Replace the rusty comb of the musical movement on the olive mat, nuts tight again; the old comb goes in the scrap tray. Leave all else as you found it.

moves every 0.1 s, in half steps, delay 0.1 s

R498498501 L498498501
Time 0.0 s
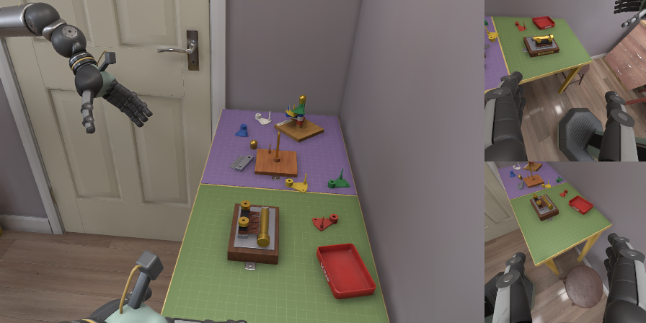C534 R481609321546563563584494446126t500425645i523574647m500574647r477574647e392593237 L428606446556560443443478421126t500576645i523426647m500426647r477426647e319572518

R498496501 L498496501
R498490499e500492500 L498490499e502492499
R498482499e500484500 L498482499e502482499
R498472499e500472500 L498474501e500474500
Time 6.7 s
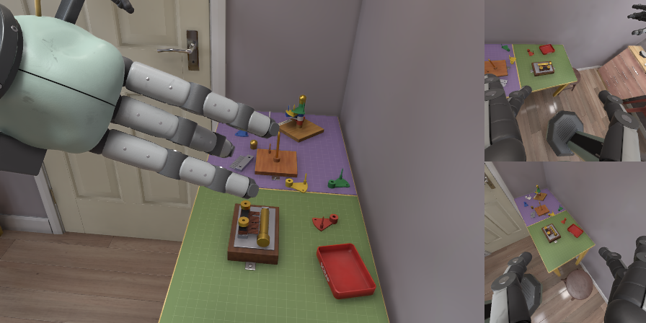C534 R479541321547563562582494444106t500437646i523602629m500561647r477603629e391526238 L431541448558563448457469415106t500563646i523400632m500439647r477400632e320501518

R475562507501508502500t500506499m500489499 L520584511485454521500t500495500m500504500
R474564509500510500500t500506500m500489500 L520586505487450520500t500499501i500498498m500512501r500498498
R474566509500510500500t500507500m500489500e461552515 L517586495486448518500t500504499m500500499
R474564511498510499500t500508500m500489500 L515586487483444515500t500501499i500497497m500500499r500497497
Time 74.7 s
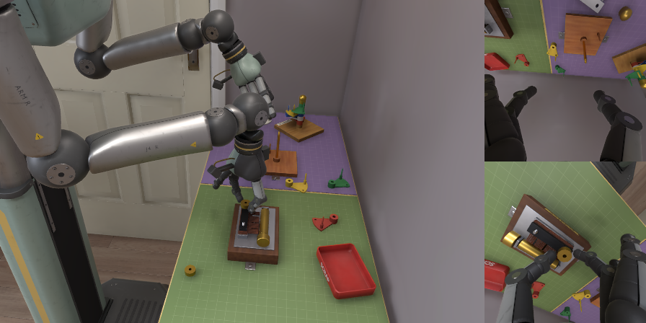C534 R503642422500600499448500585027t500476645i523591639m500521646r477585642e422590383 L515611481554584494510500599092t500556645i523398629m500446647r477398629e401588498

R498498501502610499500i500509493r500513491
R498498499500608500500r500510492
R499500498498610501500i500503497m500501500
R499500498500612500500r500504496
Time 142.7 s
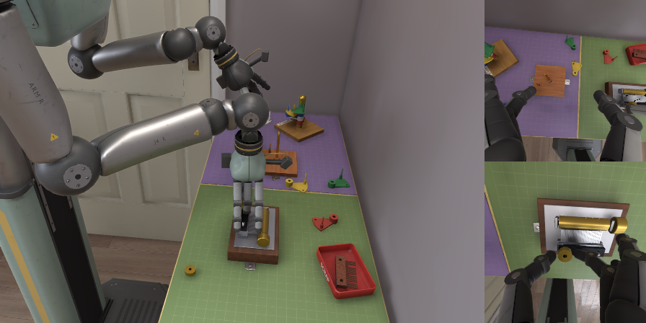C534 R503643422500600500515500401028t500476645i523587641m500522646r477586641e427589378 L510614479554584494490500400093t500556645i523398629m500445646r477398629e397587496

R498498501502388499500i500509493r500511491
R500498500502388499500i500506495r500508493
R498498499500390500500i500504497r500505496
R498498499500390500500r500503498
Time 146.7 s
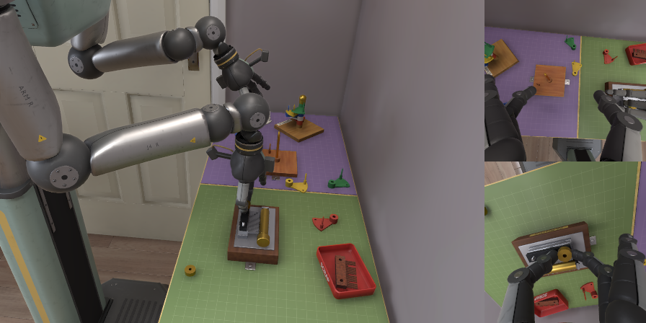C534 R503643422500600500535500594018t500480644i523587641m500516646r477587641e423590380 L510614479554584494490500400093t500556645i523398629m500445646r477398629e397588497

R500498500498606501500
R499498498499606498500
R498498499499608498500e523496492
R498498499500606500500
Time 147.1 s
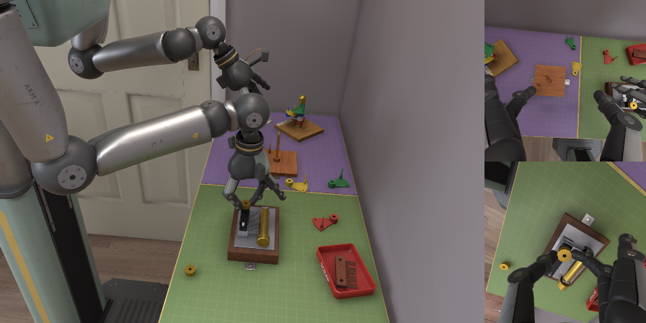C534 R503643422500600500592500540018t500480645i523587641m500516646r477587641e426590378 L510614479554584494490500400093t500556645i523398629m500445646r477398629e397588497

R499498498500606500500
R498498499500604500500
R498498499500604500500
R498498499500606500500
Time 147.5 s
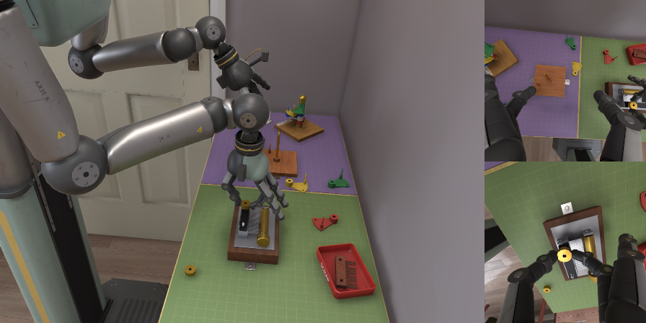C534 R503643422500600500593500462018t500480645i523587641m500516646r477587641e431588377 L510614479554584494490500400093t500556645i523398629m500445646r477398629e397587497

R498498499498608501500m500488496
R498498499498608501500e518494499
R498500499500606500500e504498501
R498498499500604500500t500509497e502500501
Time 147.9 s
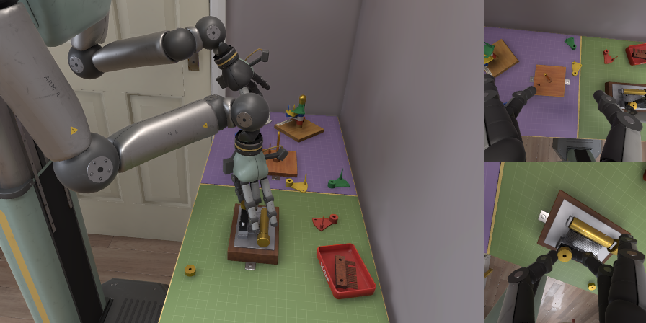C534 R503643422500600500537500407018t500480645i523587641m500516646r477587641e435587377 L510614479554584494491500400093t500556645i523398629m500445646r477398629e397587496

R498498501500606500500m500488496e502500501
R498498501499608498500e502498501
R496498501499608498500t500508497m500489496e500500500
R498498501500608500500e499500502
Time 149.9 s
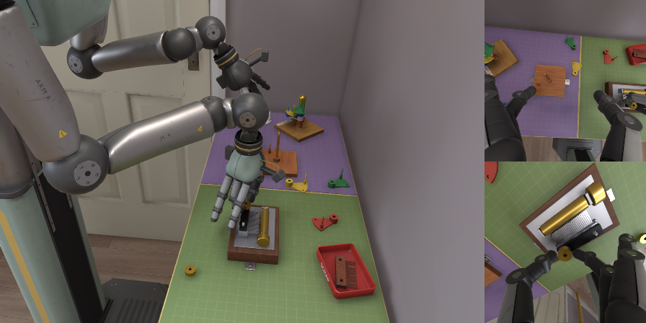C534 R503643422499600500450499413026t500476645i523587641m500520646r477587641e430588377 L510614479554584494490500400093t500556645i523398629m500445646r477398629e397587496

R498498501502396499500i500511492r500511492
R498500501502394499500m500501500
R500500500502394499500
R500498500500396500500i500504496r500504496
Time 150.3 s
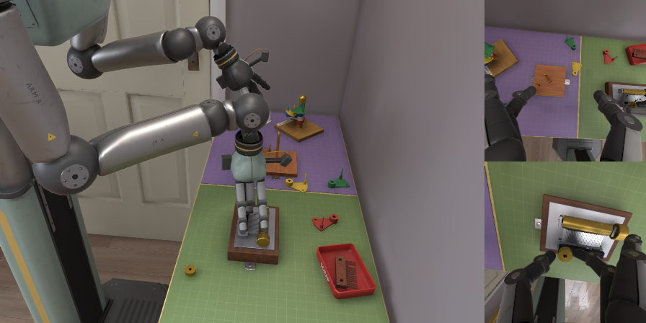C534 R503643422499600500527500404029t500475645i523595636m500522647r477595636e426589378 L510614479554584494490500400093t500556645i523398629m500445646r477398629e397587496

R498498501500398500500i500504496r500504496
R498500499502396499500
R498500499502394499500i500504497r500504497
R498498501500394500500
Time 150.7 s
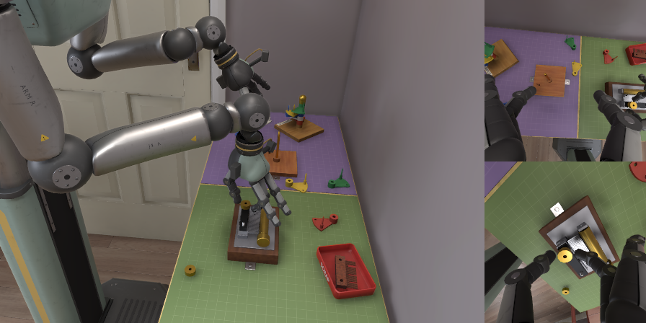C534 R503643422499600500587500451030t500475645i523597634m500523647r477597634e423590380 L510614479554584494490500400093t500556645i523398629m500445646r477398629e397587496

R498498501500396500500
R498498501502394499500i500504496r500504496
R498498501502396499500i500504496r500504496
R498498501500398500500
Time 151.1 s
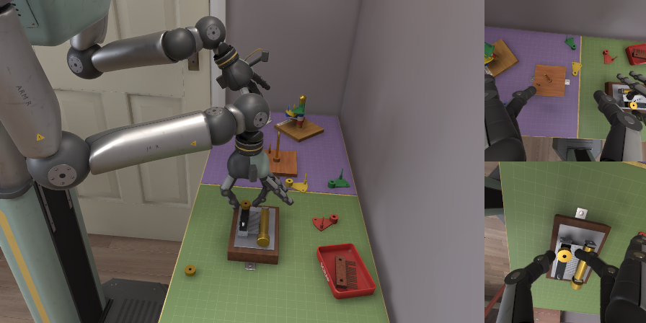C534 R503643422500600500596500528030t500475645i523599632m500523647r477599632e422590382 L510614479554584494490500400093t500556645i523398629m500445646r477398629e397587496

R498500499500394500500i500503498r500503498
R498500499500396500500
R498498501500396500500i500504497r500504497
R498498501500396500500i500502498r500502498
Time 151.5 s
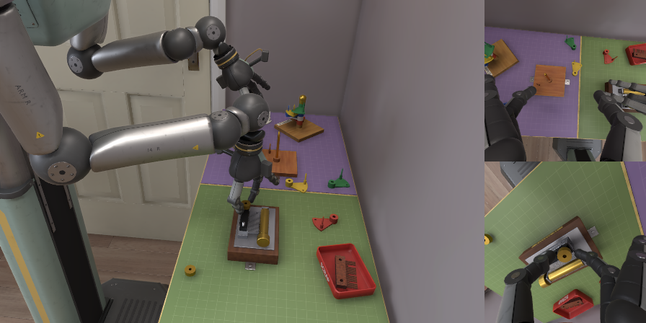C534 R503643422500600500548500588030t500475645i523601631m500523647r477601631e422589385 L510614479554584494490500400093t500556645i523398629m500445646r477398629e397587496

R498498499500394500500
R498498499502396501500e503500510
R498498499502396501500i500502498r500502498
R496500499500396500500i500503497r500503497e500500500
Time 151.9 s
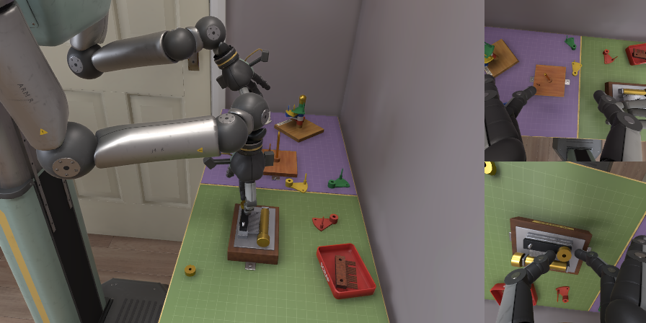C534 R503643422500600500471500596030t500475645i523600631m500523647r477600631e423589388 L510614479554584494490500400093t500556645i523398629m500445646r477398629e397587496

R498498499499394498500e501500496
R498498499499396498500e501500498
R499500498500396500500e499500498
R499500498500394500500e499500498
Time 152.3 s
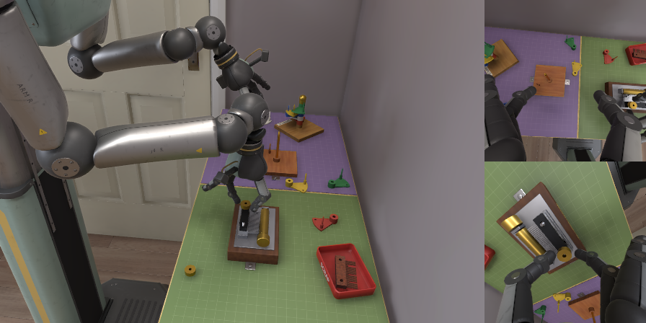C534 R503643422500600500412500548030t500475645i523600631m500523647r477600631e423589388 L510614479554584494490500400093t500556645i523398629m500445646r477398629e397587496

R497498497500394500500e500500500
R498498499502396499500t500502500i500502498m500498500r500502498e501500502
R498498499502416499500t500505500m500495500
R499498498500438500500e502500499
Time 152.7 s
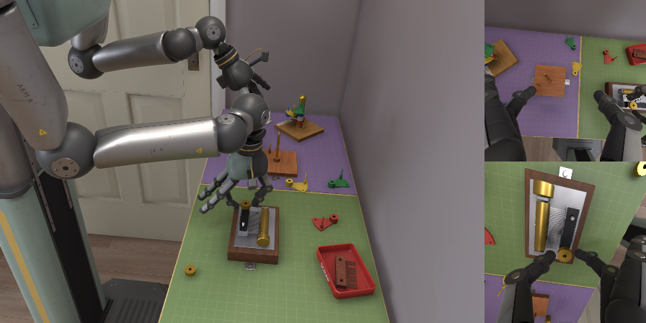C534 R503643421500600500404500473029t500476645i523600631m500522647r477600631e423589388 L510614479554584494490500400093t500556645i523398629m500445646r477398629e397587496

R500498500500468500500t500501500m500499500
Rt500504499i500502498m500494498r500502498
Rt500509497i500499500m500487495r500499500
Rt500513495i500496503m500481492r500496503
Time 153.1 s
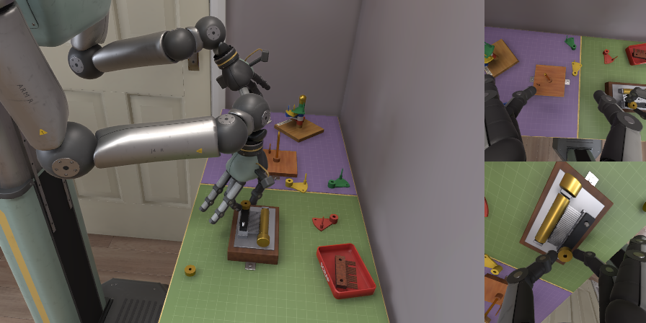C534 R503643421499600500416500446022t500479645i523599632m500519646r477599632e423589389 L510614479554584494490500400093t500556645i523398629m500445646r477398629e397587497

R498498499499502498500i500495504m500482493r500495504
R498498499500516500500t500512496i500496503r500496503
R498498499500536500500i500497502r500497502
R498498501500568500500
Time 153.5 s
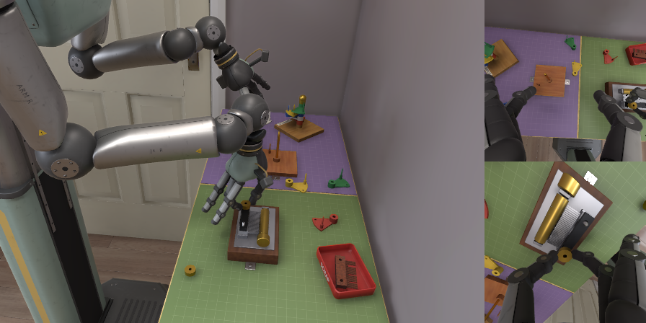C534 R503643421500600500413500450018t500481644i523592638m500516646r477592638e423589388 L510614479554584494490500400093t500556645i523398629m500445646r477398629e397588497

R498498501500592500500i500499500r500499500
R498498501500604500500
R498498501498606501500
R498498501498606501500
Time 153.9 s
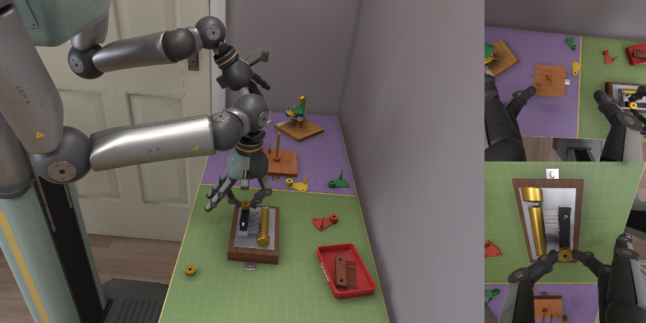C534 R503643422500600500401500511018t500481644i523585642m500517646r477585642e422590386 L510614479554584494490500400093t500556645i523398629m500445646r477398629e397587497

R498498501499608498500
R498498501499606498500
R500498500500606500500
R500498500500608500500
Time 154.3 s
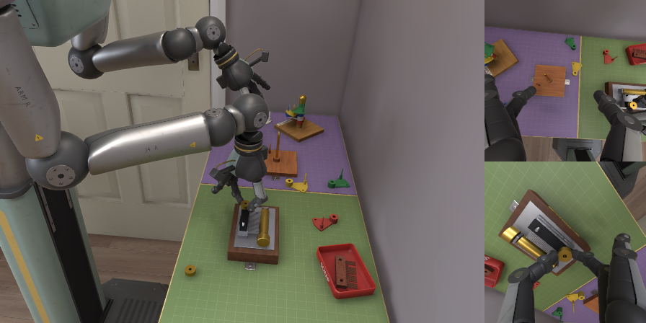C534 R503643422500600500438500579018t500481644i523584643m500516646r477584643e422590382 L510614479554584494490500400093t500556645i523398629m500445646r477398629e397587497

R500498500500608500500
R500498500500606500500t500511496m500484494
R500498500500606500500
R500498500498608499500
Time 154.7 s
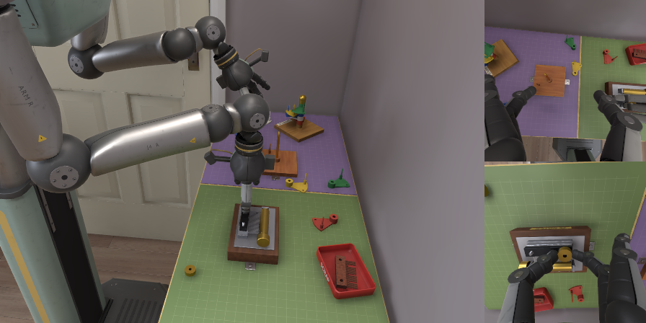C534 R503643422500600500514500599018t500481644i523584643m500516646r477584643e423590380 L510614479554584494490500400093t500556645i523398629m500445646r477398629e397588497

R500498500498606499500m500485494
R499498498500606500500t500510496
R500498500500606500500m500486495
R500498500500606500500e526494497
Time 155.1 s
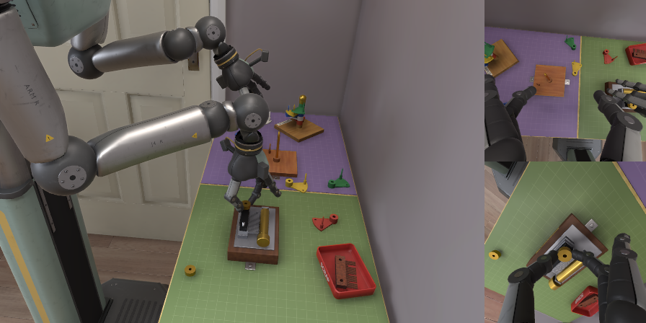C534 R503643422500600500581500559018t500481644i523584643m500516646r477584643e426589378 L510614479554584494490500400093t500556645i523398629m500445646r477398629e397588497

R499498498499606498500
R499498498499606498500
R498498499500608500500
R498498499500608500500
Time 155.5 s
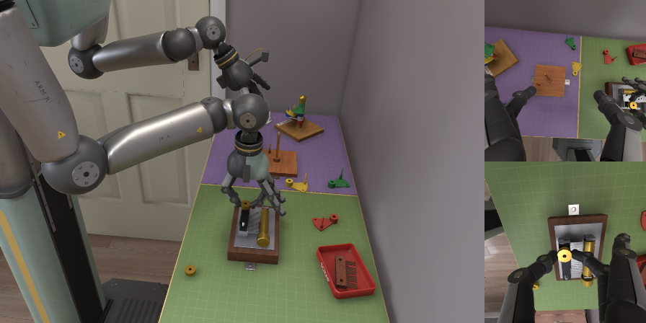C534 R503643422500600500598500483018t500480645i523584643m500516646r477584643e431588378 L510614479554584494490500400093t500556645i523398629m500445646r477398629e397588497

R498498499500606500500
R498498499500606500500e518494499
R498498499500608500500e508496500
R498498499500606500500e504498501
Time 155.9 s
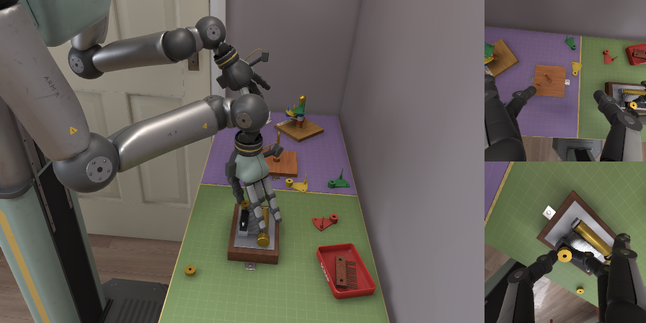C534 R503643422500600500556500417018t500481644i523584643m500516646r477584643e435587377 L510614479554584494491500400093t500556645i523398629m500445646r477398629e397588497

R498498499500606500500e500500500
R498498501500606500500e500500500
R498498501500606500500e500500500
R498498501500610500500e500500500
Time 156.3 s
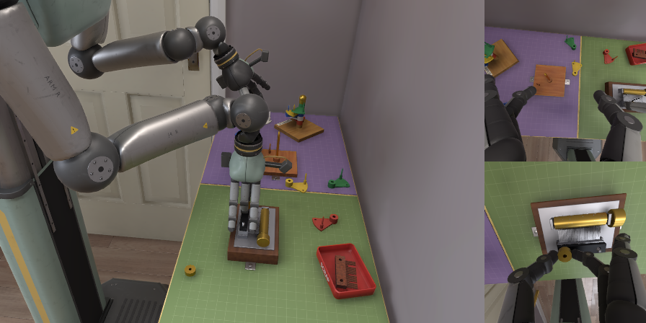C534 R503643422500600500480500402018t500481644i523584643m500516646r477584643e436587377 L510614479554584494490500400093t500556645i523398629m500445646r477398629e397588497

R496498501500610500500e500500500 Le505500509
R496496501500608500500e500498500 Le504500507
R498496501500598500500e502498501
R498498501500564500500
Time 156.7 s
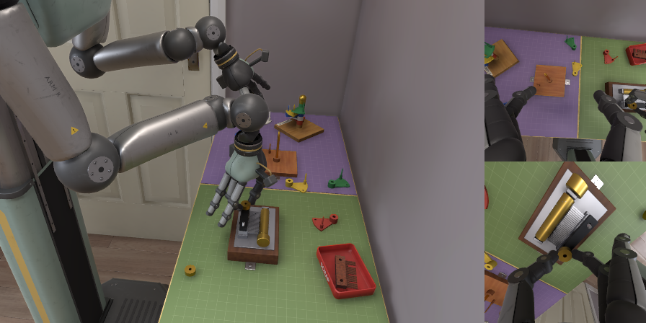C534 R503643422500600500416500446018t500481644i523584643m500517646r477584643e436587377 L510614479554584495491500400093t500556645i523398629m500445646r477398629e398588498

R498498501499522498500
hold
R498496501500500500500
hold
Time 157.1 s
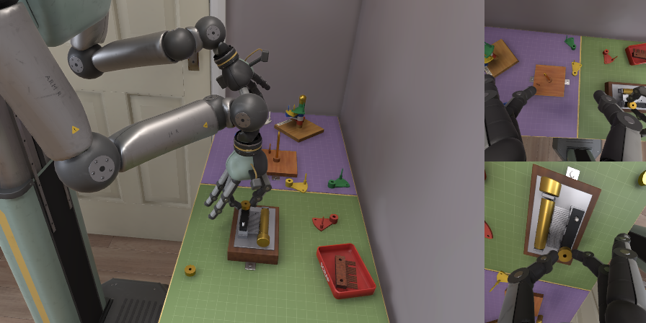C534 R503643422500600500404500472018t500481644i523584643m500517646r477584643e436587377 L510614479554584494490500400093t500556645i523398629m500445646r477398629e397587497

hold
R498498499500496500500t500508498i500504498m500488496r500504498
R498498499500494500500t500503499i500501499m500496499r500501499
R498498501500492500500t500499500i500499500m500501500r500499500
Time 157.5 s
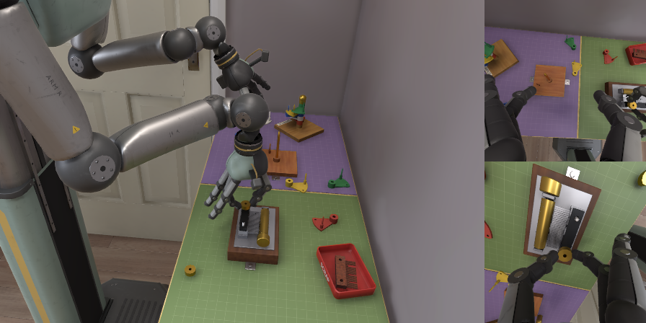C534 R503643422500600500404500471018t500481644i523585643m500517646r477585643e436587377 L510614479554584494490500400093t500556645i523398629m500445646r477398629e397587497

R498498501500486500500i500499501r500499501
R498498499500458500500t500499500m500501500
R498498499502426499500t500499500
R497498497502410499500t500497500i500502499m500503500r500502499
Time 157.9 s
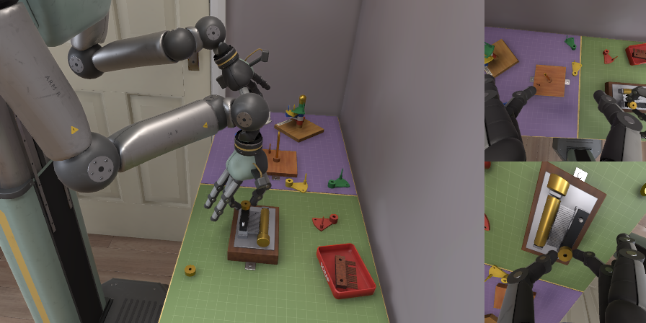C534 R503643422499600500410499456022t500479645i523585643m500519647r477585643e435587377 L510614479554584494490500400093t500556645i523398629m500445646r477398629e397587497

R499500496500408500500i500503498m500504500r500503498
R501500498499408498500m500503500
R499500498500406500500i500507495r500507495
R498498499500406500500i500510493r500510493
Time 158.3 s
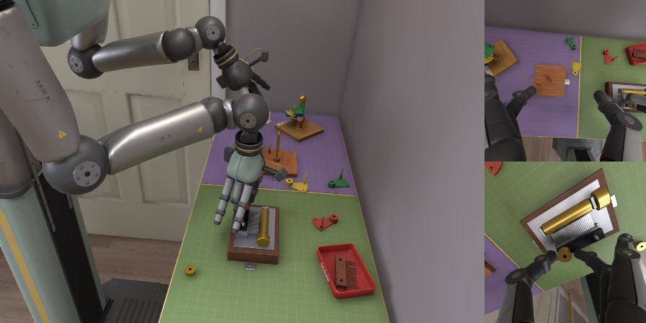C534 R503643422500600500458500409028t500477645i523586642m500522647r477586642e430589377 L510614479554584494490500400093t500556645i523398629m500445646r477398629e397587497

R498498499502408499500i500508494r500508494
R499498498502408499500i500510492m500501500r500510492
R500498500500412500500t500501500i500511491m500498500r500511491
R500498500500426500500t500504500m500495500
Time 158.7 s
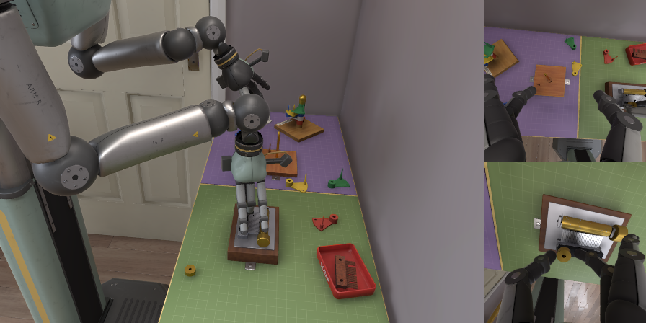C534 R503643421500600500527500404028t500476645i523592638m500522647r477592638e426589378 L510614479554584494490500400093t500556645i523398629m500445646r477398629e397587497

R500498500502442499500
R498500499502468499500t500501500m500499500
Rt500503499i500500499m500496498r500500499
Rt500507498i500497503m500490496r500497503
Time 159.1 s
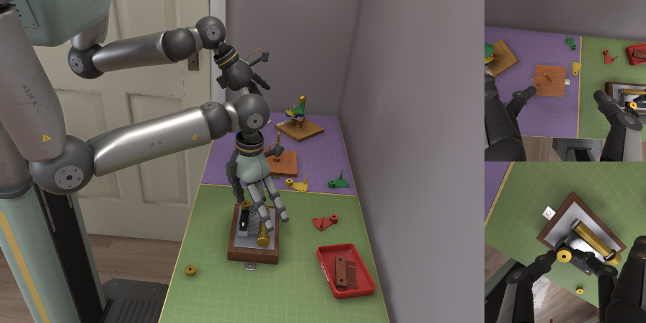C534 R503643422500600500565500424023t500478645i523602629m500518647r477602629e424590379 L510614479554584494491500400093t500556645i523398629m500445646r477398629e397587497

R498498499t500512496i500494505m500483493r500494505
R498498499500504500500i500494505r500494505
R498498499500516500500t500513495i500494505m500484494r500494505
R498498499500536500500i500494505r500494505
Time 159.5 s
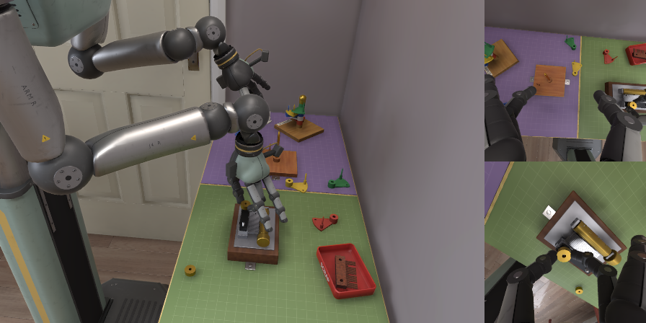C534 R503643421500600500565500424018t500479645i523598634m500515645r477597634e424590379 L510614479554584494490500400093t500556645i523398629m500445646r477398629e397587497

R498498499500564500500i500493505r500493505
R498498499498586501500
R498498501498596501500
R498498501500600500500t500512496i500496502r500496502
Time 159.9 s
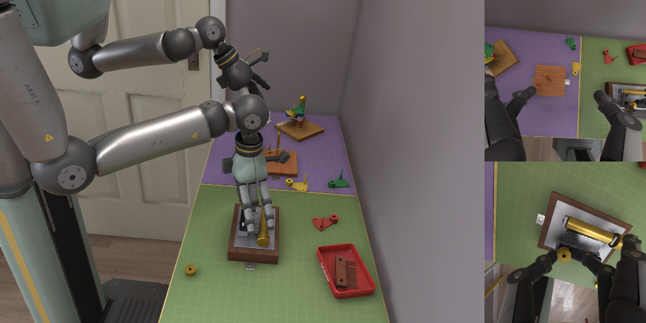C534 R503643421500600500526500403018t500480644i523590639m500515645r477590639e426589378 L510614479554584494490500400093t500556645i523398629m500445646r477398629e397587497

R498498501499600498500i500496502r500496502
R498498501499598498500i500495503r500496502
R496498501500598500500i500495503r500495503
R495498504500594500500
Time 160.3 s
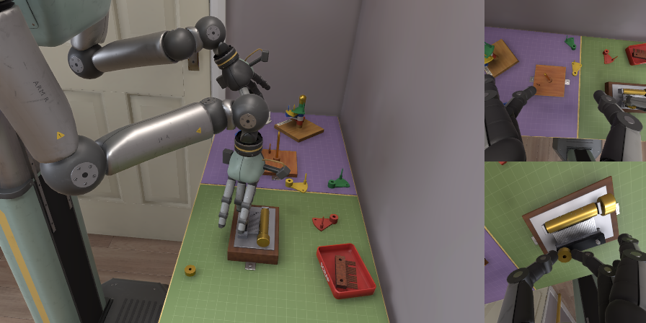C534 R503643421500600500454500411018t500480644i523585642m500516646r477585642e430589377 L510614479554584495490500400093t500556645i523398629m500445646r477398629e397587497

R497498503500572500500
R498498501500500500500
hold
hold
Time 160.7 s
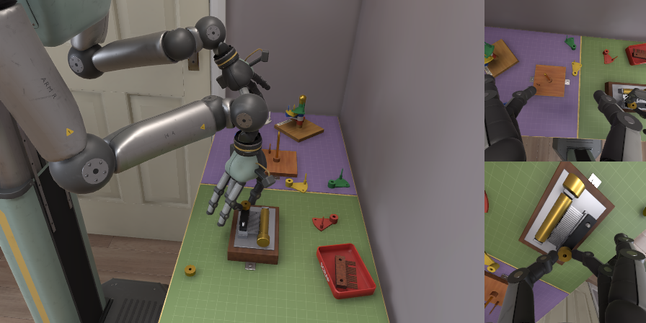C534 R503643422500600500422500437018t500481644i523582644m500516646r477582644e433588377 L510614479554584494490500400093t500556645i523398629m500445646r477398629e397587497

hold
hold
R498498499500502500500
R498498499500514500500
R498498501500526500500
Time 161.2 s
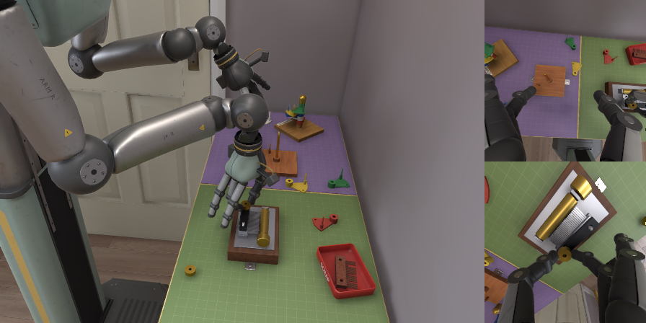C534 R503643422500600500425500434018t500480644i523582644m500516646r477581644e433588377 L510614479554584494490500400093t500556645i523398629m500445646r477398629e397587497

R498498501500530500500
R498498501500530500500
R498500501500520500500
hold
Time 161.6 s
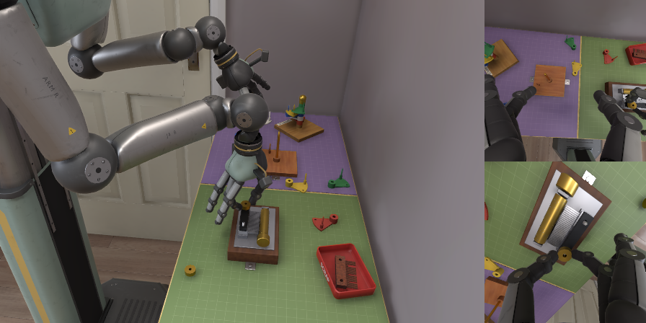C534 R503643422500600500413500451018t500480644i523582644m500516646r477581644e435587377 L510614479554584494491500400093t500556645i523398629m500445646r477398629e397587497

R498498499t500510497
hold
Rt500508498m500487495
Rt500503499m500496499
Rt500500499m500501500
Rt500499500
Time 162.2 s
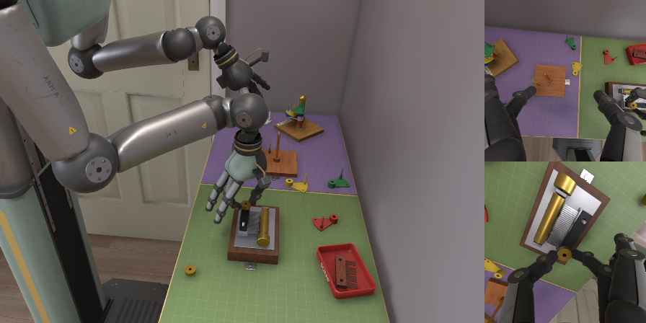C534 R502643422500600500412499452019t500480645i523582644m500516646r477581644e435587377 L510614479554584494491500400093t500556645i523398629m500445646r477398629e397587497

Rm500501500
Rt500499500
Rt500497500m500503500
Rt500495500m500504500
hold
